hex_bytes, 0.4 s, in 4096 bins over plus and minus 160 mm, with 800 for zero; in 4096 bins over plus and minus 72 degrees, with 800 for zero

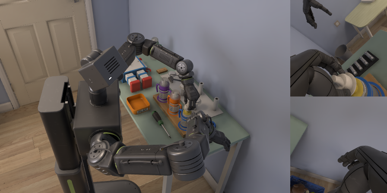R 300 943 728, 0 100 0, 100 0 9, 80, tips 13 -7 104, 18 86 105, 3 86 105, -11 86 102, -24 85 87. L 224 971 1004, 0 100 0, -40 0 92, 25, tips 13 -19 104, 20 -57 105, 5 -56 105, -9 -35 47, -18 -35 43. Base. Camera 1147, 0 67 74, 100 0 0

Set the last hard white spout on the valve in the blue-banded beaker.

8008008008008008000008008008008008008008008008008008008008008008007FD80882A800800800DF9800800800800800800800800800800800800800800800800800800
